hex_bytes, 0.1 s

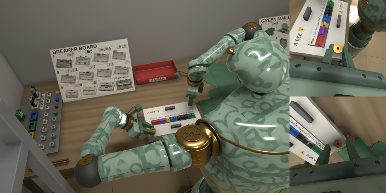R 195 856 741, 0 100 0, 31 0 95, 44. L -9 865 575, 75 65 12, 16 0 -99, 25. Base. Camera 1761, -3 74 67, 100 5 0

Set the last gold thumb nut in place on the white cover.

7FE7FE8388008008009967EB7FE80C800800800E0A800800800
